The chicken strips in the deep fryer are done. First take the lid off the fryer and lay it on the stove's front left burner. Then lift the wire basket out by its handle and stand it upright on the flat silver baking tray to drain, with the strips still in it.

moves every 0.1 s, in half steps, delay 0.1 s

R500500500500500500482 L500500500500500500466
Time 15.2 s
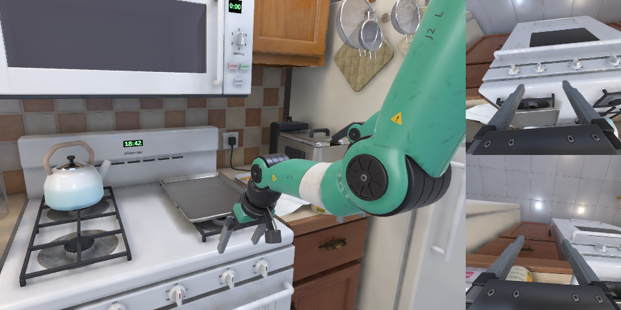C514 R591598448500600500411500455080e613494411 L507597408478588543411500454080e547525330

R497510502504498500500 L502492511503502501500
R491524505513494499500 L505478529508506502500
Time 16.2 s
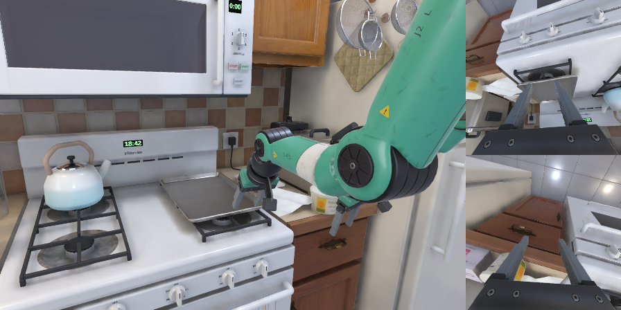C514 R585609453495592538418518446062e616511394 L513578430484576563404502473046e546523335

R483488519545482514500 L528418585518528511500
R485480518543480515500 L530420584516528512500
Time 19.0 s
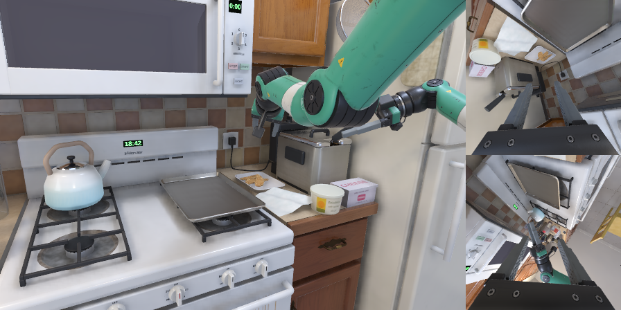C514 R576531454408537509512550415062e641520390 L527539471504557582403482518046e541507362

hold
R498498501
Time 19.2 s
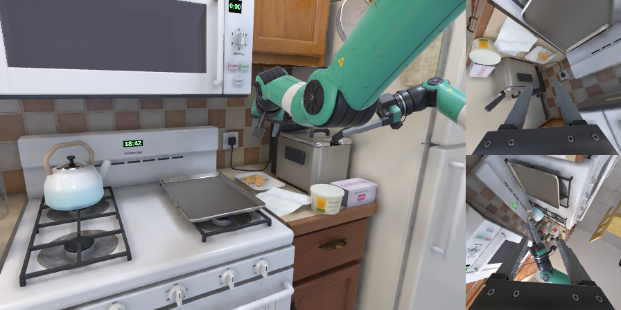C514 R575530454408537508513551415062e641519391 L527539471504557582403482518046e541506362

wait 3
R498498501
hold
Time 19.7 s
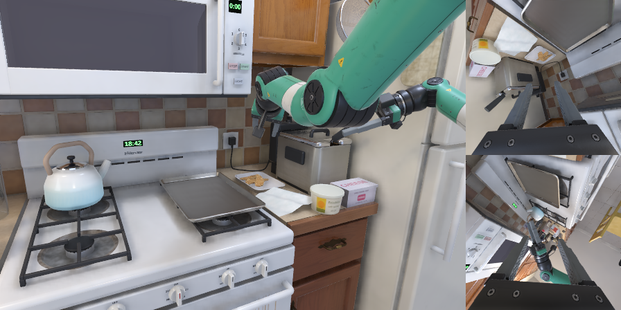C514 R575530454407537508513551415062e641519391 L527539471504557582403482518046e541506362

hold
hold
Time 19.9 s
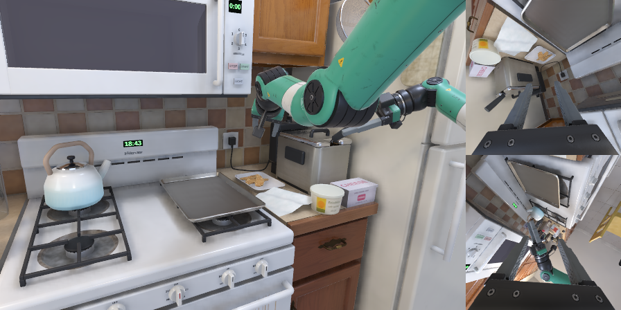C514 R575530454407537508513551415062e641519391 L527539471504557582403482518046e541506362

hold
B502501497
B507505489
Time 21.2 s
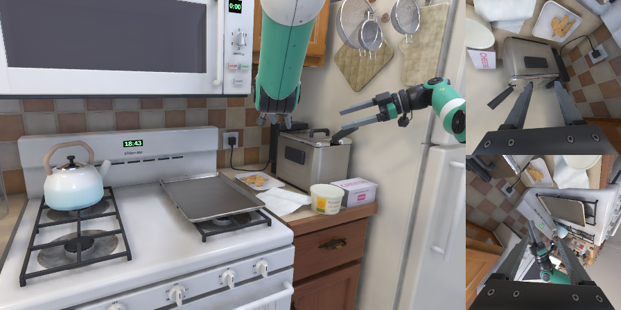C514 R589530484418537543479551416062e626519401 L551539518536557574418482554046e523506412

B559532414
B558532417
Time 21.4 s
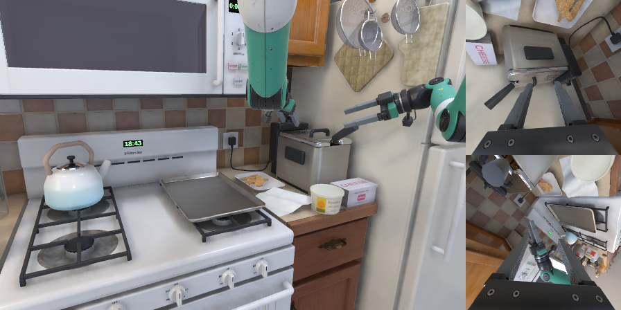C514 R594530490422537551471551419062e624519403 L560539528542557570423482561046e522506421

B555531421
B551529426
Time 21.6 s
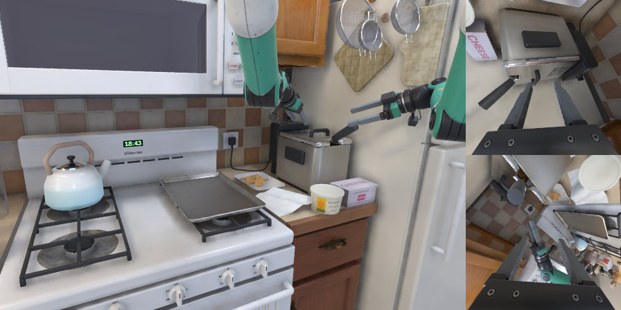C514 R601530497429537559462551423062e621519407 L571539538550557565431482570046e521506437

B546526433
B541523441
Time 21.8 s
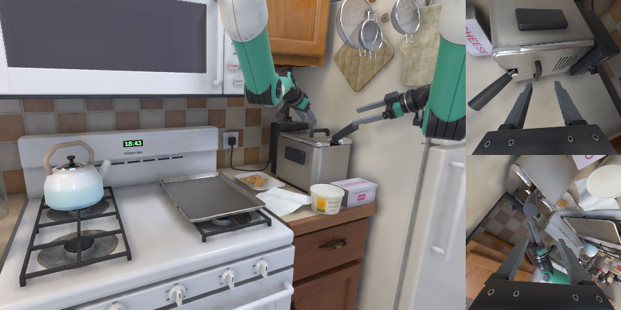C514 R608530502435537566454551427062e618519411 L582539547556557559438482576046e522506451

B534520450
B527516461
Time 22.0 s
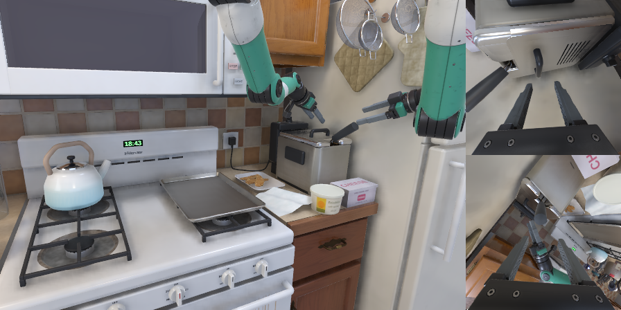C514 R614530506441537571448551431062e617519414 L592539553561557555444482581046e524506463

B519512472
B511507483
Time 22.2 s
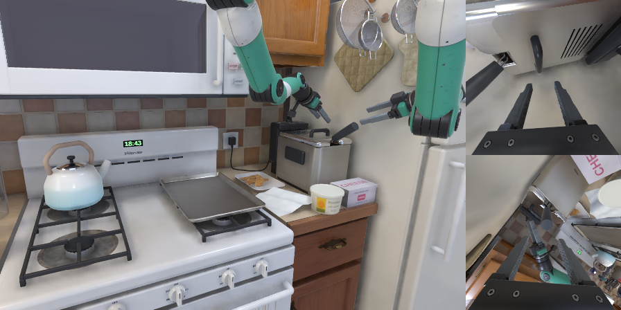C514 R618530509444537574445551434062e616519417 L598539556564557551449482584046e526506471

hold
hold
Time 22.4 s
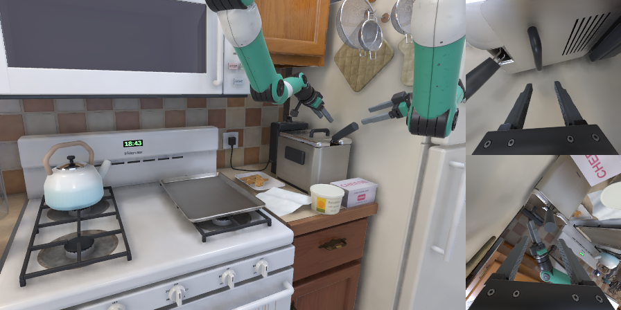C514 R620530509446537576444551435062e615519418 L601539557565557550451482585046e528506475

hold
hold
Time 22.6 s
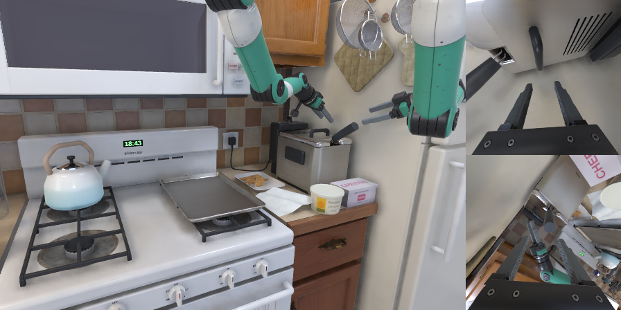C514 R620530509446537575444551435062e615519418 L601539557565557550450482585046e528506475

hold
L496518500499504498500
L493538500498508497500
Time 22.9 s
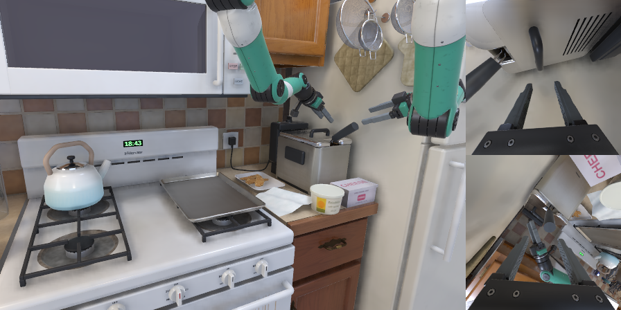C514 R620530509446537575444551435062e615519418 L600539557565557550450482585046e528506474

L488558500500510496500
L487562501500510493500
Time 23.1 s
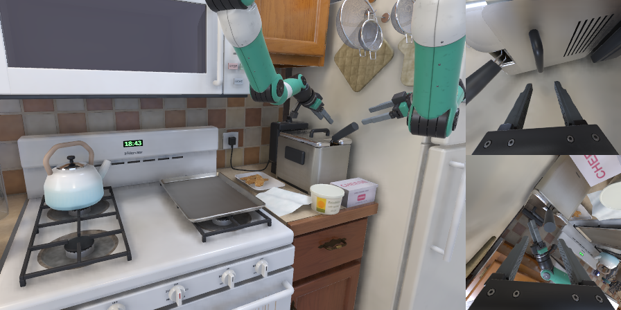C514 R619530509446537575444551435062e615519418 L600543557567557548453483586046e526506475

L485558502
L487546501501504495500
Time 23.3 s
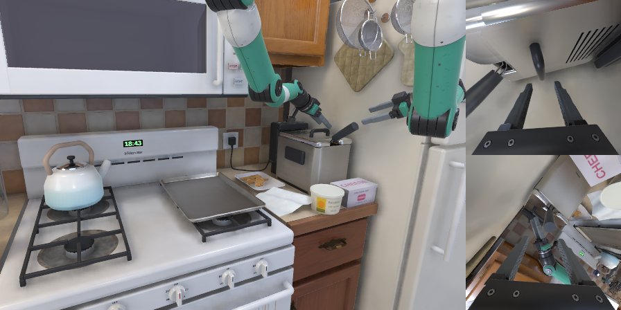C514 R620530509446537575444551435062e615519418 L599547557569556547454483587046e526506476

L489534502
L494522501501500497500
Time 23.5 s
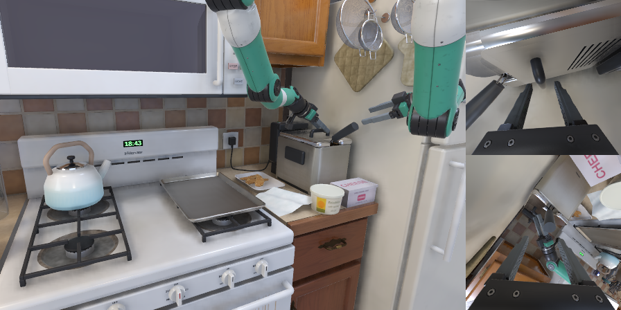C514 R619530509446537575444551435062e615519418 L598551557570555546455484588046e525506476

L497512502
hold
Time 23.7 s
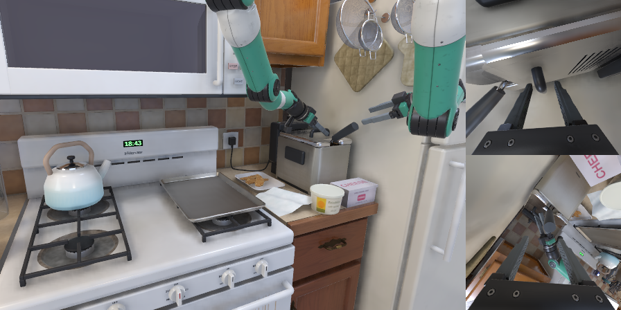C514 R620530509446537575444551435062e615519418 L597553557571554546455484588046e525506477

L500502500
L500500500500500500460
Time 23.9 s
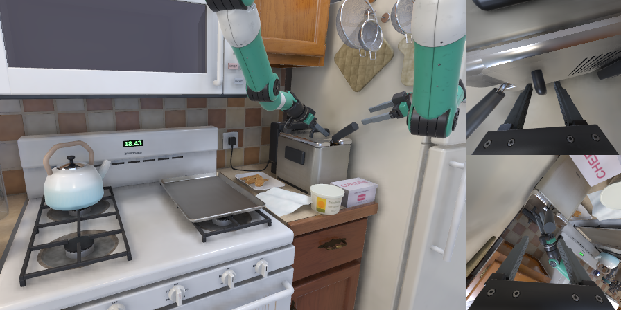C514 R620530509446537575444551435062e615519418 L597554557571553546455484588046e525506477

L500500500500500500460
L500500500500500500460
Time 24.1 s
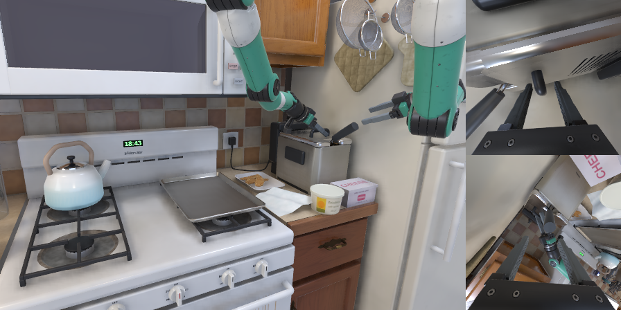C514 R620530509446537575444551435062e615519418 L597554557571553546455484588039e525506477

L500500500500500500461
hold
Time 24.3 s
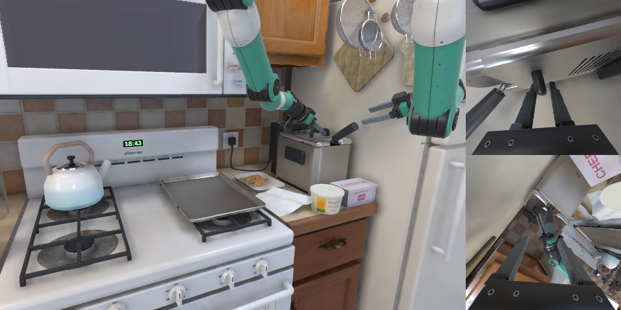C514 R620530509446537575444551435062e615519418 L597554557571553546455484588018e525506477

L500500500
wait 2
L499484498
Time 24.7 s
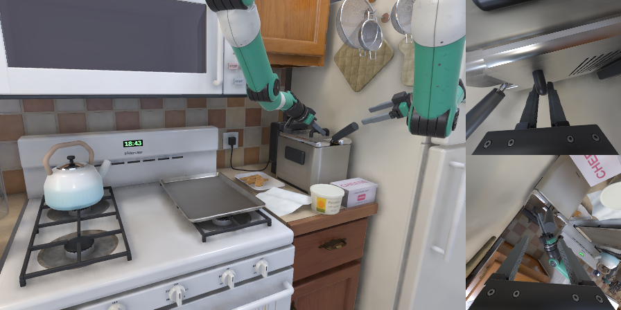C514 R620530509446537575444551435062e615519418 L597554557571553546455484588016e525506477

L499464498502498499500
L498438497
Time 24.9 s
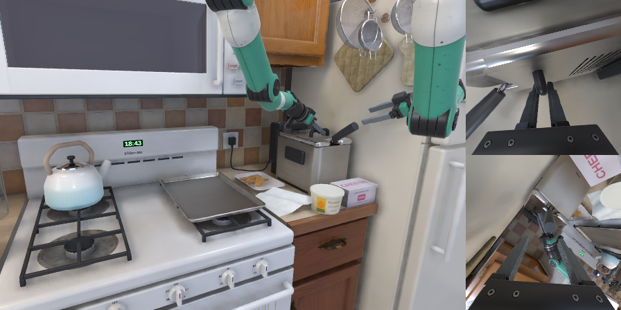C514 R619530509446537575444551435062e615519418 L597553557571554546455484588016e525506477

L498420497505494497500
L491404489506488494500
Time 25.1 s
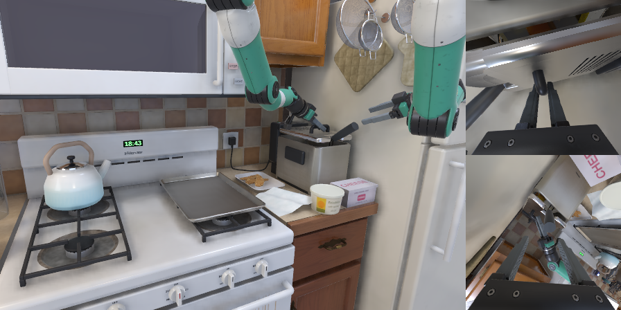C514 R620530509446537575444551435062e615519418 L597548556571553547454484587016e524508475

L483398482508478491500
L472408472511468487500
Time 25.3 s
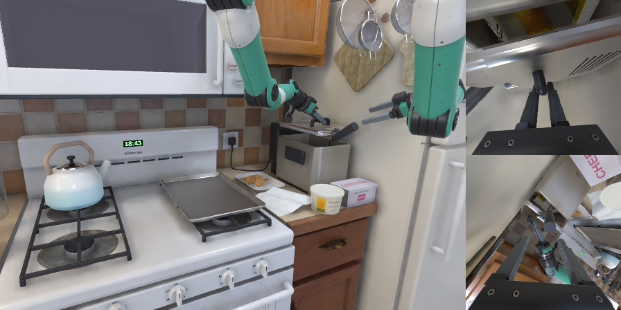C514 R620530509446537575444551435062e615519418 L596538555569551552449483584016e523511471

L462430466514462485500
L442460455514458485500
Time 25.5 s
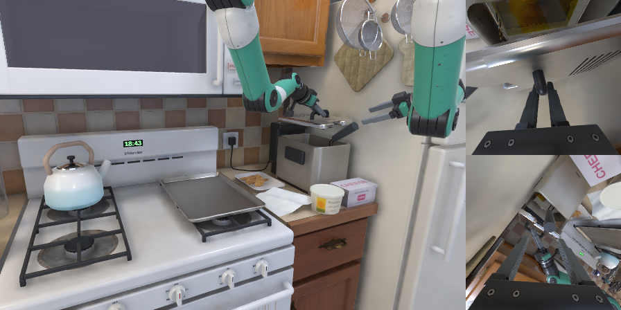C514 R620530509446537575444551435062e615519418 L594533553566548558442482580016e522513468

L422486448512456489500
L401512439508456493500
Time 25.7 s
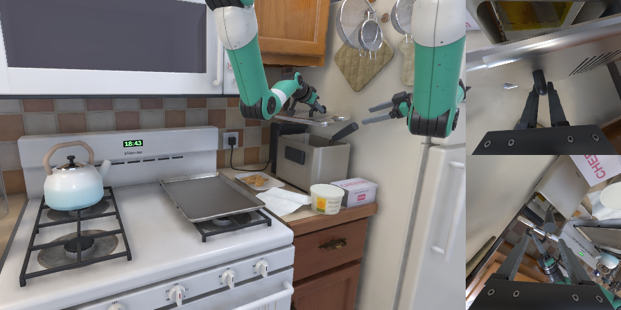C514 R620530509446537575444551435062e615519418 L589530550560543568432482571016e520518461

L388532438503458498500
L379548438498462501500
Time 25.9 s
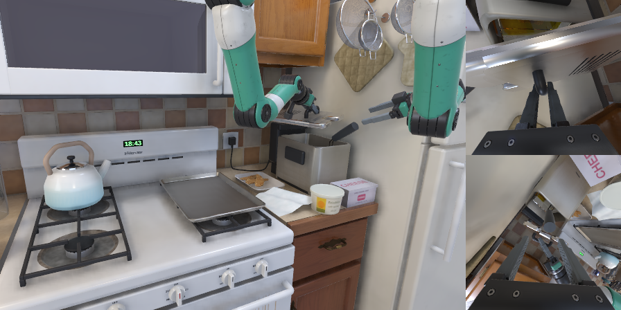C514 R620530509446537575444551435062e615519418 L578532543549541577422482560016e513524449

L377556442495464503500
L372558446493466504500
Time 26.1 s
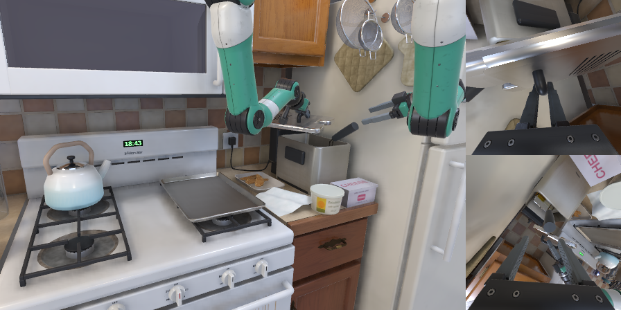C514 R619530509446537575444551435062e615519418 L568536538541542581416483551016e508526441

L370558450493466504500
L366556455493464504500
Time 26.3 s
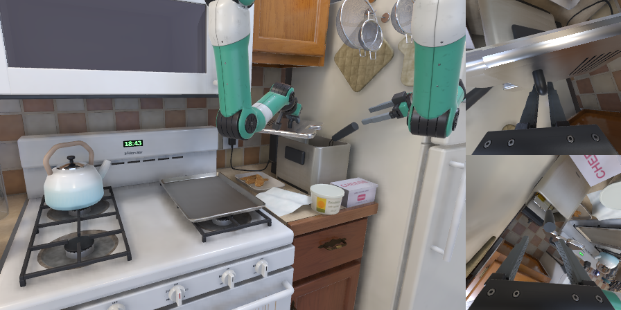C514 R620530509446537575444551435062e615519418 L561540535534544583413483545016e505527438

L363554459492464502500
L362552464490462503500
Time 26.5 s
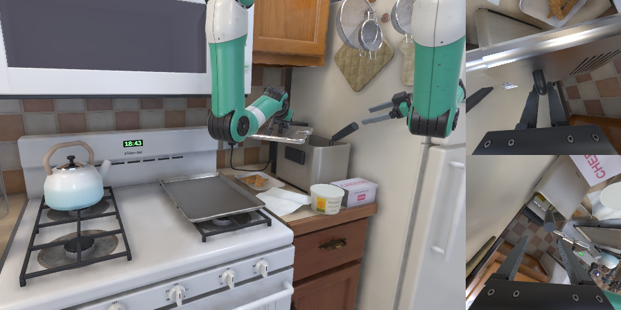C514 R620530509446537575444551435062e615519418 L547546530523547585408483535016e498528428

L358550466490462503500
L356548470490462503500
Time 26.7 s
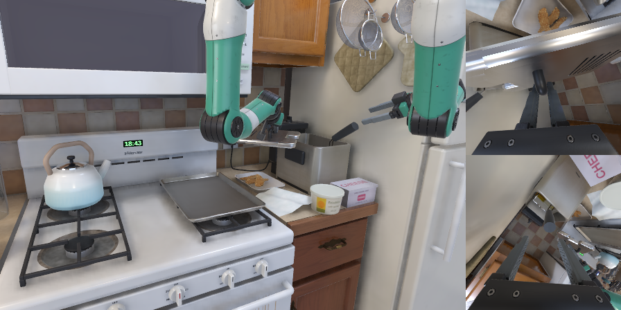C514 R620530509446537575444551435062e615519418 L535550527514549586405484525016e495527423

L355546473492460502500
L353544474491460501500
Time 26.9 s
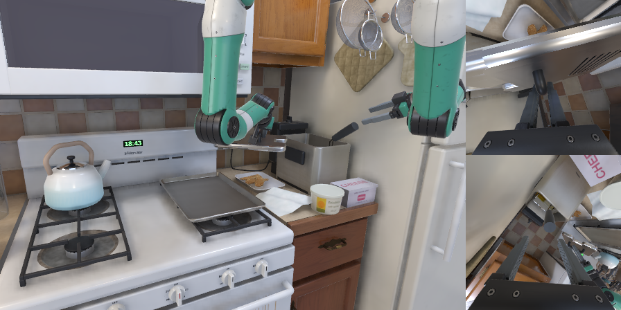C514 R619530509446537575444551435062e615519418 L524554525505552586403484515016e493527418

L354542471491458501500
L354540462491456501500
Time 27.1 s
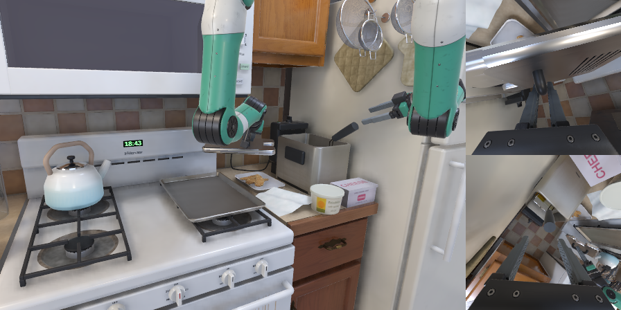C514 R620530509446537575444551435062e615519418 L515556524498553585401484507016e493526416

L356538451492452502500
L361536439494450501500
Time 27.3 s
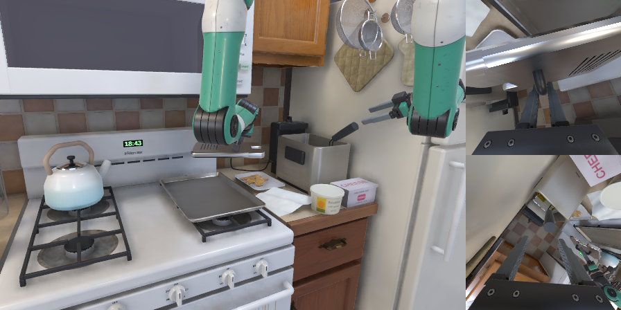C514 R620530509446537575444551435062e615519418 L500560519485556582402485492016e494525410

L368532431496450500500
L376528421496450500500
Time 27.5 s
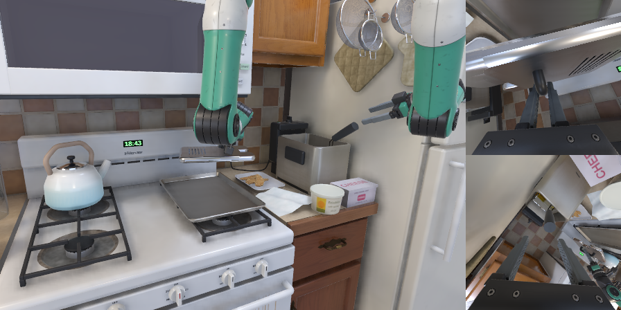C514 R620530509446537575444551435062e615519418 L489563514474557578404485479016e495524406

L384526414498450501500
L392522408498450501500
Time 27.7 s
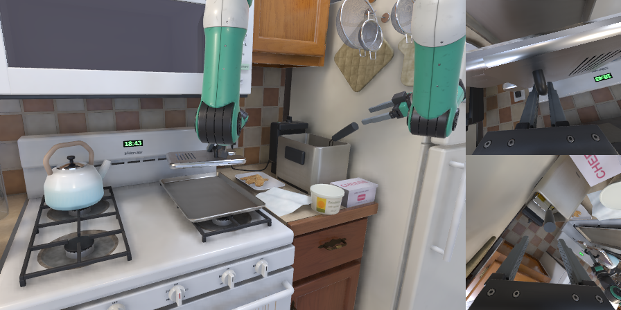C514 R620530509446537575444551435062e615519418 L482565509466557574406485469016e495523404

L399520404498450501500
L404518398498450501500
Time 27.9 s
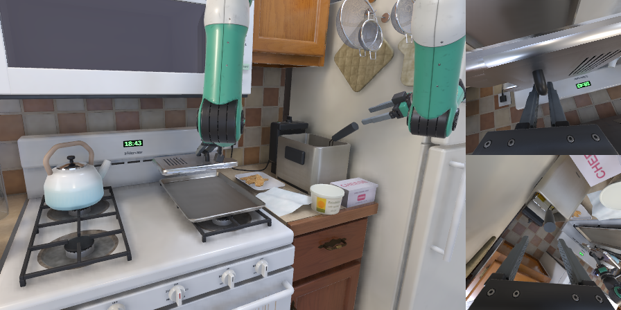C514 R620530509446537575444551435062e615519418 L473566502456558569412485456016e497522400

L409516393499450503500
L413514389500450504500
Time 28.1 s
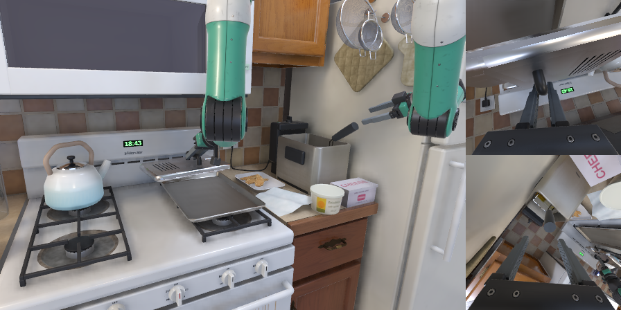C514 R620530509446537575444551435062e615519418 L464568491444558560421485441016e500519395

L418514386500450504500
L420512385500450504500
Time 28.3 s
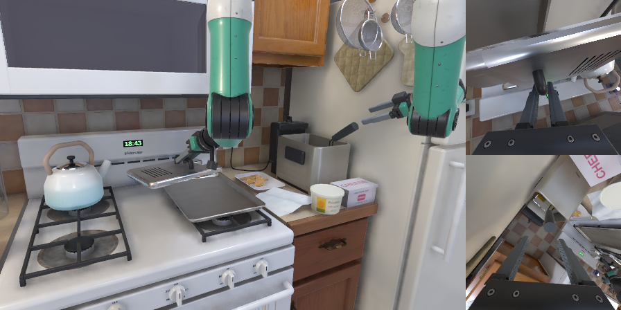C514 R620530509446537575444551435062e615519418 L458569485438557554427484433016e501518393

L422512384501448502500
L421512386501448502500
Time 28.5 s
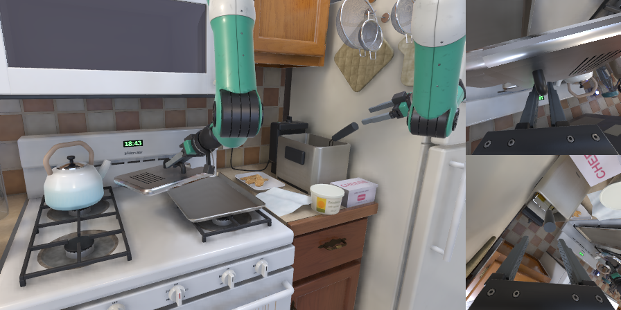C514 R620530509446537575444551435062e615519418 L450570473429556542441484421016e508516391

L419512387499448503500
L417514391498450504500
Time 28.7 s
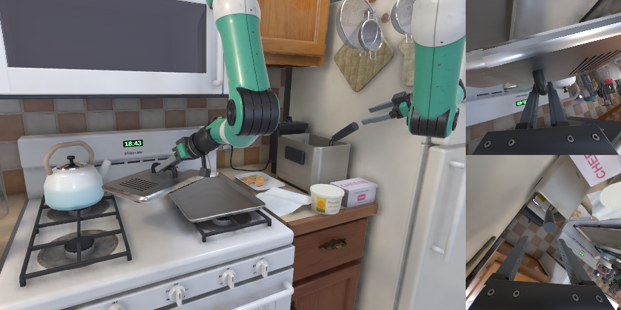C514 R620530509446537575444551435062e615519418 L446571466425556535450485415016e512516391

L414512395498450504500
L410514399499450503500
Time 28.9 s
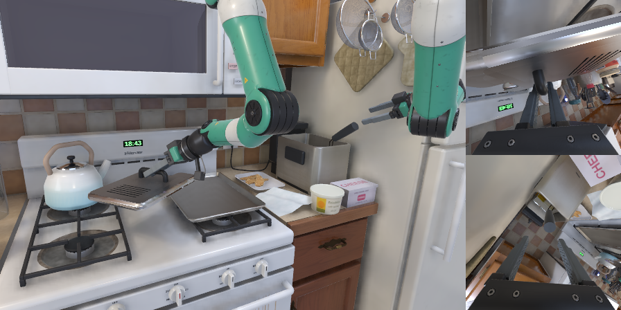C514 R620530509446537575444551435062e615519418 L439572458420555524462484409016e521516396

L404514405499450503500
L398516415499448503500
